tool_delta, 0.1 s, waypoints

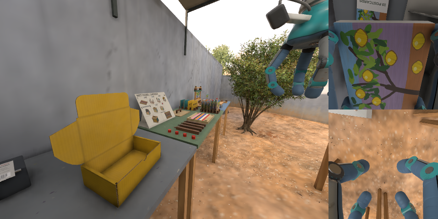R 251 6 199, -1 100 1, 61 0 79, 50, tips 0 -32 123, 31 0 123, 0 32 123, -32 0 123. L -658 36 92, -1 100 -1, 97 1 23, 126, tips 0 72 123, 69 0 124, 0 -70 123, -70 0 123. Base. Head 0 12. Camera 327, 0 21 98, 100 0 0

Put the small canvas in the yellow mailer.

R500500500500501500499t500500500i500500500m500499500r500500500 L500521494499500500488t500490503i485504503m499517504r519504504 B500500500 E501501
